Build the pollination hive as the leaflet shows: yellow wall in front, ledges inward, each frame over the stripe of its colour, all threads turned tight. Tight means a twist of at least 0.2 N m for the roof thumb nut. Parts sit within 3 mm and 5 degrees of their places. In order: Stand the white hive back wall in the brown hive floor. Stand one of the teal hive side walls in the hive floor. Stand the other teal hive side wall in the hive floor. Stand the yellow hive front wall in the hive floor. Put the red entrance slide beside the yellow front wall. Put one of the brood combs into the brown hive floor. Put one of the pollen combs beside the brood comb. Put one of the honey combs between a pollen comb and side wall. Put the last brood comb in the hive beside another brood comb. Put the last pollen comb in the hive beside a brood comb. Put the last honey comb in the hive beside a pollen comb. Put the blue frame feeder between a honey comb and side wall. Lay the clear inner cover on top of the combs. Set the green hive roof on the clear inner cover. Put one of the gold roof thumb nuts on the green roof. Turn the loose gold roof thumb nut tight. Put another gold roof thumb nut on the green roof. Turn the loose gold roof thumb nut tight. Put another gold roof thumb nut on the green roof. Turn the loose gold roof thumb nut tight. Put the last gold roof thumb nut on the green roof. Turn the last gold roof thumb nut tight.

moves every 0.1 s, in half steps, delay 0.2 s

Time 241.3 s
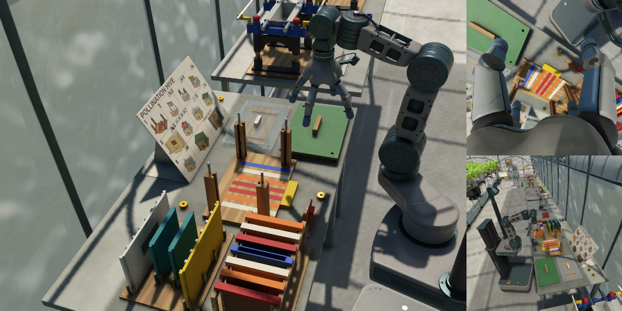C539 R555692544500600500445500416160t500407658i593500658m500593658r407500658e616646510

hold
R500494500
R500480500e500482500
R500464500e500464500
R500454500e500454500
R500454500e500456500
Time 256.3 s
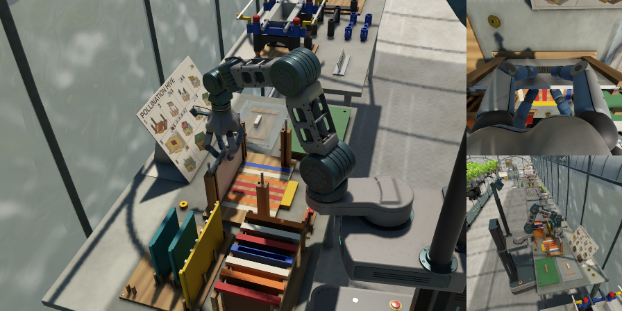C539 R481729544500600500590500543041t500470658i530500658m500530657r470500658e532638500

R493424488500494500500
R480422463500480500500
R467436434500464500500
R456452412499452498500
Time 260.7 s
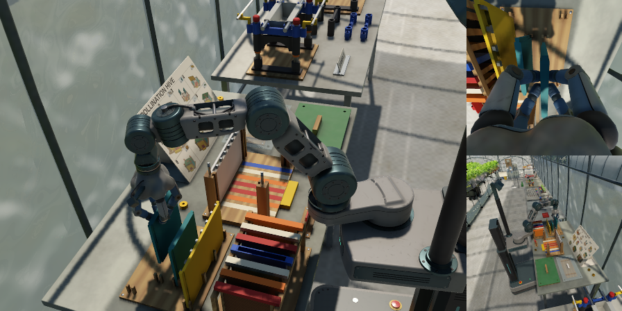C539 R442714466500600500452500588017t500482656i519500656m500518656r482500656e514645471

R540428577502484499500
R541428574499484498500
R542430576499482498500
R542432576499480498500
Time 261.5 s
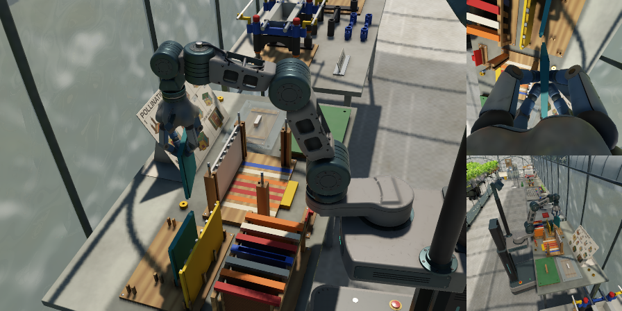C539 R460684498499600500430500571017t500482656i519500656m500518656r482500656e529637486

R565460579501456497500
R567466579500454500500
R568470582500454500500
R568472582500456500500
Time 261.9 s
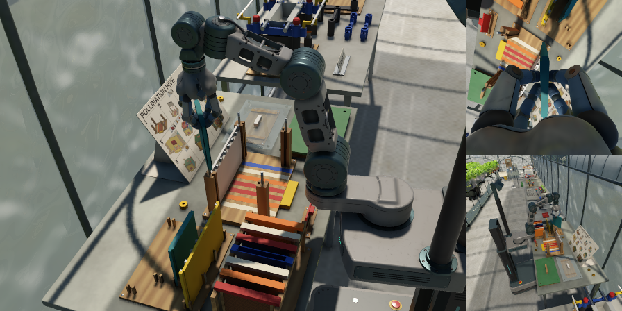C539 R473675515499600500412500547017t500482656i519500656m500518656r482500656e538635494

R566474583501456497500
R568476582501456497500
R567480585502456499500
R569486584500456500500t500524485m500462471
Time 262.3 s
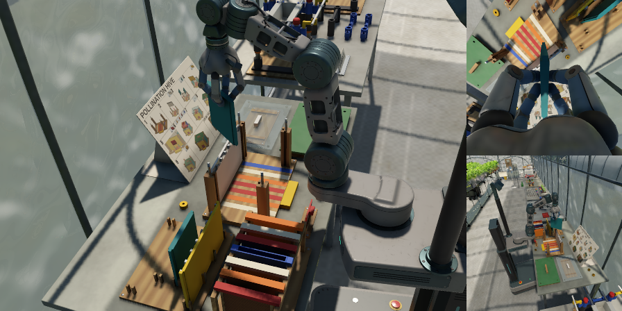C539 R488670533500600500401500516017t500482656i519500656m500518656r482500656e546634502

R569492584500456500500
R569504584502456499500
R568516582502456499500
R566532577502458499500
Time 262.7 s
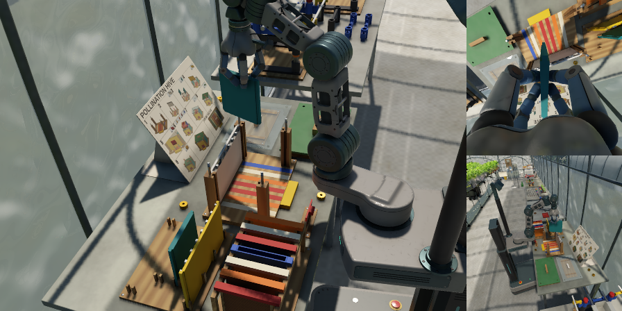C539 R502669551499600500401499483017t500482656i518500656m500518656r482500656e554633510

R558548569502462499500
R540562546500474500500
R520572522500486500500
R507566506
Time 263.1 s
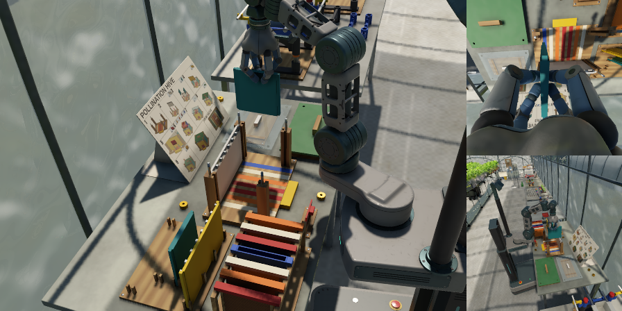C539 R514678565500600499409499458017t500482656i518500656m500518656r482500656e562633514

R502550499502500499500
R499528498
hold
R500500500i462499470r537499472
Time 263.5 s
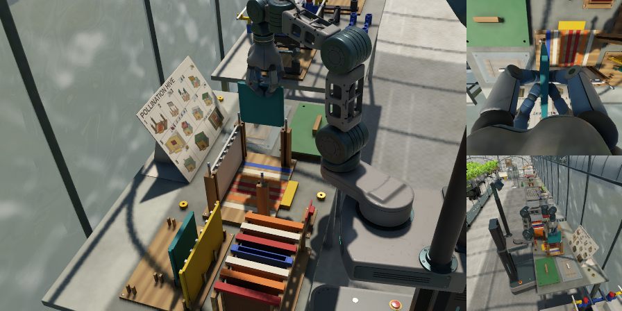C539 R515690566500600500410500456017t500482656i519500656m500518656r482500656e564633513

hold
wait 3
R500500504499500498500
R500502511497500497500
R501502513497500497500
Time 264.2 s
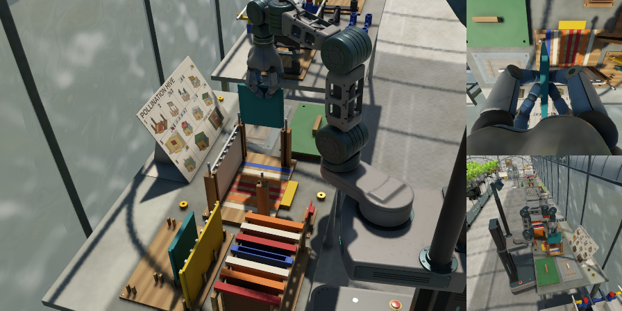C539 R515690566500600500410500456017t500482656i518500656m500518656r482500656e564633514

R501502513497500499500
R501504508499500498500e500502517
R499506507499500498500e503502518
R498508505e503500512
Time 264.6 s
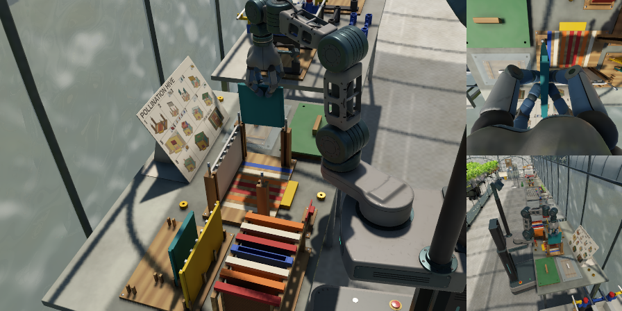C539 R515691568502600498410501456017t500482656i518500656m500518656r482500656e562633517

R496508502e500500504
R496508500i461499470m501462470r537499473e500500504
R498508501e502500504
R500510500e503500501
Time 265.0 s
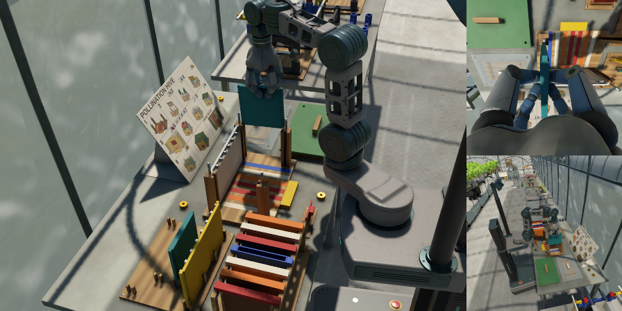C539 R515692569503600497410501456017t500482656i518500656m500518656r482500656e563633519

R501510497501500502500i462499470m501462470r537499472e506500498
R503508497i461499470m501462470r537499472
R505506496502500504500i461499470m501462470r537499472
R503506497i461499470m501462470r537499473
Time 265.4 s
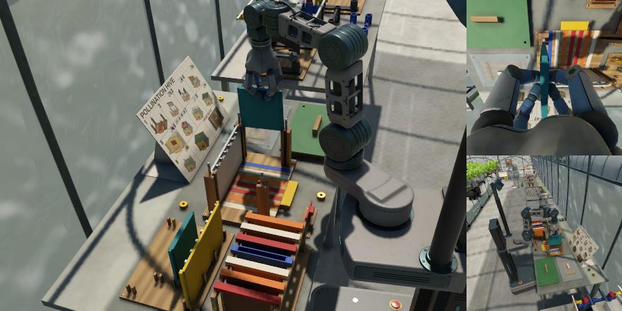C539 R515695569502600498410501456017t500482656i518500656m500518656r482500656e564633519

Ri461499470m501462470r537499473
Ri461499470m501462470r537499473
Ri461499470m501462470r537499473
R502500499i461499470m501462470r537499473
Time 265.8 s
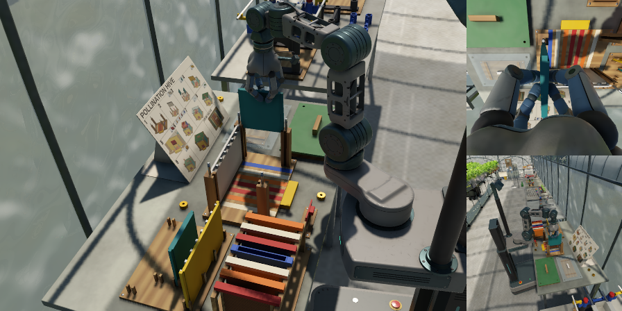C539 R515696568501600498410500456017t500482656i518500656m500518656r482500656e565633518

R504516498503500501500i461499470m501462470r537499473
R503536497i461499470m501462470r537499473
R504560498503500501500i461499470m501462470r537498473
R503580501i461499470m501462470r537498473
R503592501i461498470m501462470r537498473
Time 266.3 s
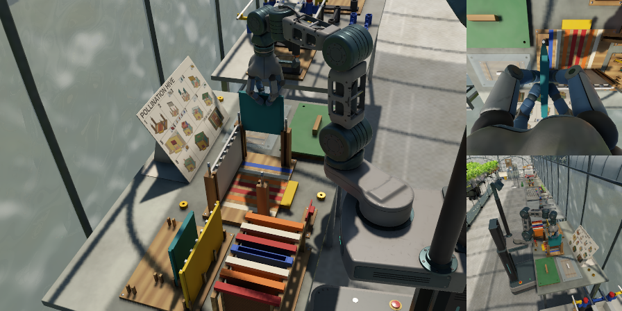C539 R516701568500600499410500456017t500482656i518500656m500518656r482500656e566633517

R503592501i461498470m501462470r537498473
R503584501i461498470m501462470r537498473
R503572501t500518490i469499479m501469479r529499481
R502550499t500506497i489499494m500489494r511499495
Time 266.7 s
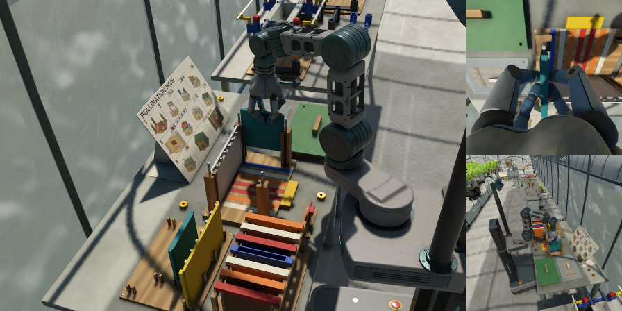C539 R516720568500600500410500456017t500482656i518500656m500518656r482500656e563633520

R502530499t500499500i501500500m500501500r499500500
R502514499t500497500i503500500m500503500r497500500
Rt500495500i505500500m500504500r495500500
Rt500492500i508500500m500508500r492500500
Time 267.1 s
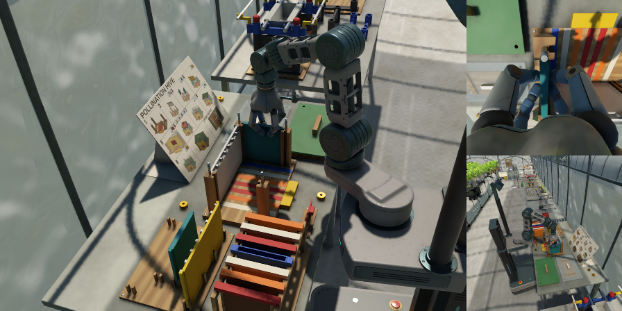C539 R516730568500600500410500456021t500480656i520500657m500520657r480500657e561634522

Rt500491501i509500500m500509500r491500500
Rt500494501i506500501m500507501r494500501
R500498500t500498501i502500501m500503501
R500482500m500500501r500500501
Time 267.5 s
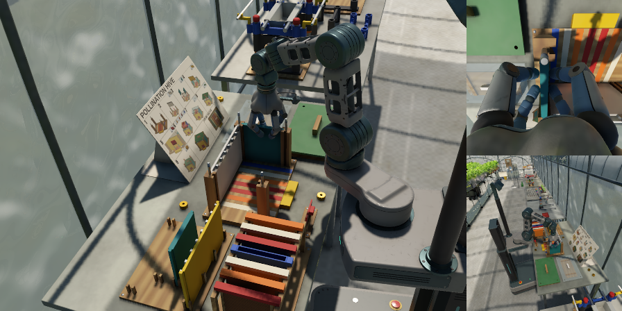C539 R516730568500600500410500456038t500471657i529500657m500528657r472500657e561634522

R500462500
R496440495500502500500
R491430484500506500500
R476434458500514500500
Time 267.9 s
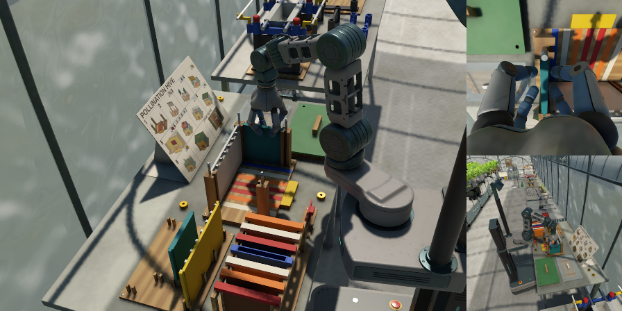C539 R516725568500600500410500457040t500470657i529500658m500530658r470500658e563633519

R463446431500524500500
R454462413500532500500
R451474406498536501500
R452482403497536499500
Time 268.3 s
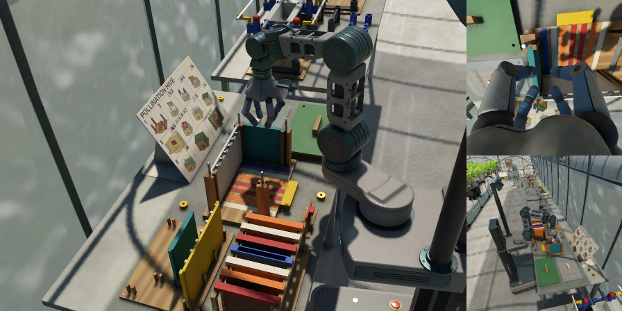C539 R510712558500600501405500469040t500470657i529500658m500530658r471500658e565633510

R450486404497536499500
R449490402500536500500
R449494402500536500500
R449496402498536501500
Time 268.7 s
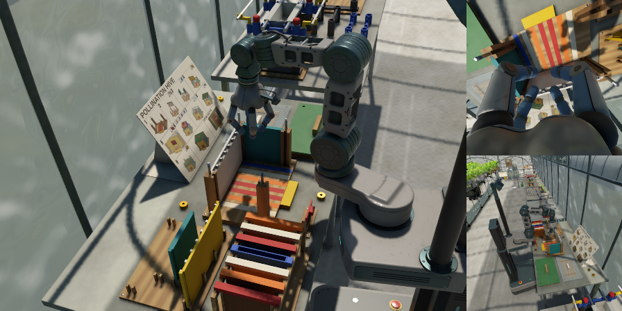C539 R500708537500600500400500495040t500470657i529500658m500530658r471500658e562633501

R448498405498538501500
R446502405498538501500
R444508406498538501500
R444514406500540500500
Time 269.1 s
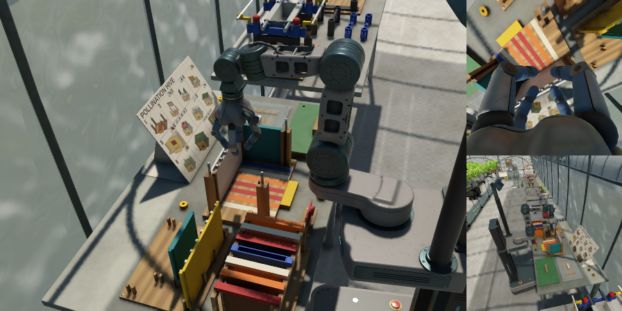C539 R489707516500600500403500523040t500470657i529500658m500530658r471500658e556633494

R445518408500540500500
R445520408499538503500
R443522409499538503500
R445522408498538501500
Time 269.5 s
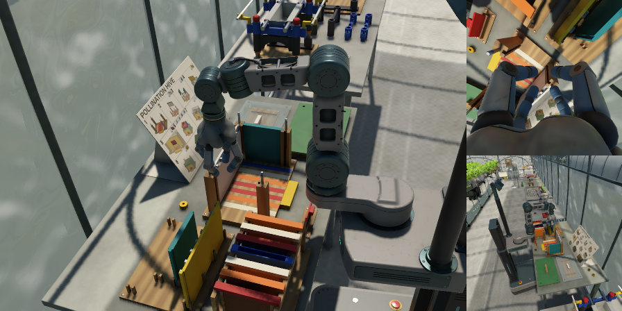C539 R477710496501600500413500549040t500470657i529500658m500530658r471500658e546633486

R444522406500538500500
R445520408501538502500
R446522410499538503500
R447522412499538503500
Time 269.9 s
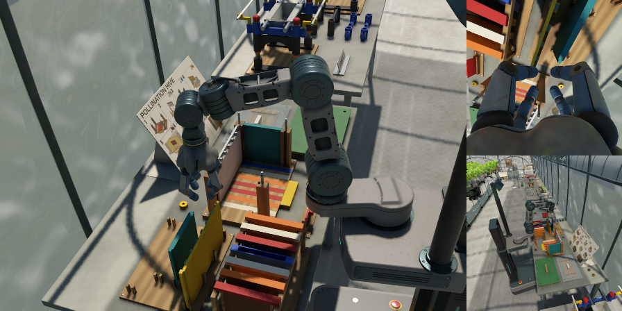C539 R465715476501600500430500572040t500470657i529500658m500530658r471500658e534635477

R450524419498536501500
R462522438500526500500
R475516460501516502500
R488508481499508503500
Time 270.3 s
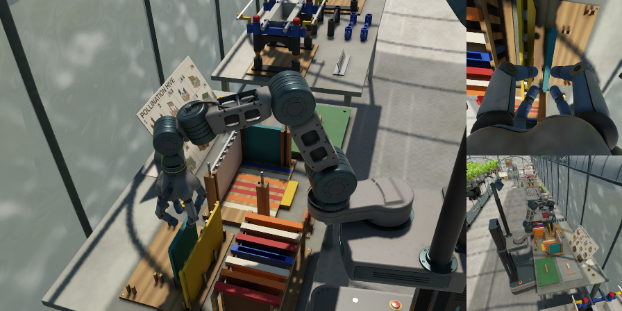C539 R454720458501600500451500587040t500470657i529500658m500530658r471500658e522640468

hold
hold
hold
hold
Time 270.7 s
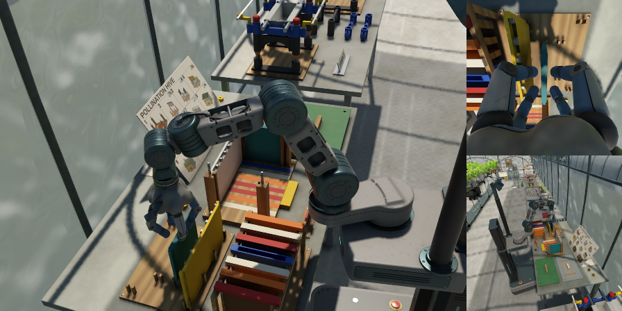C539 R452722454500600500456500590040t500470657i529500658m500530658r471500658e521641466

R501512502
R501526502
R500536500
R500536500t500506500i493500500m500493500r507500500
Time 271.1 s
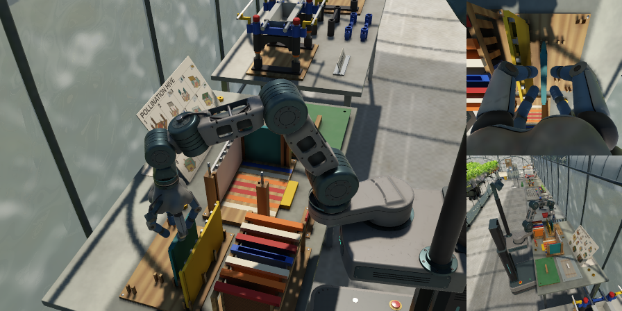C539 R452723455500600500456500590040t500470657i529500658m500530658r471500658e521641467

R500534500t500512500i487500500m500487500r513500500
R501530502t500512500i487500500m500487500r513500500
R501518502t500512500i488500500m500488500r512500500
R500506500t500506496i489500493m500489493r511500493
